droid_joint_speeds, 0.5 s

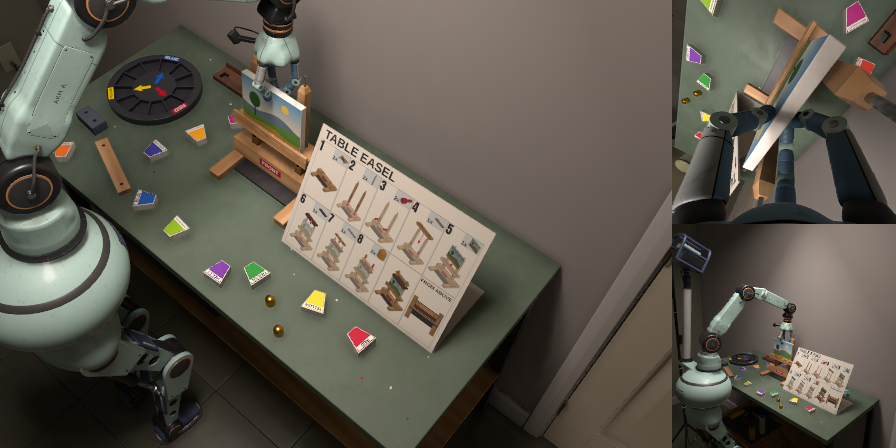R joints 15 28 83 -1 73 -15, 494 -139 260, -16 0 -99, 99 1 -16, 10, tips 0 -19 146, 6 8 142, -6 8 142. Torso joints 308. Base. Camera -228 -971 1304, 43 39 -81, 67 -74 0

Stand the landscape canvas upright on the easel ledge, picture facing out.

[-0.01, 0.03, -0.02, -0.02, 0.02, 0.02, 1.00, 0.000, 0.000, 0.000, 0.000, 0.000, 0.000, 0.000, 0.000, 0.000, 0.000, 0.000, 0.000, 0.000]
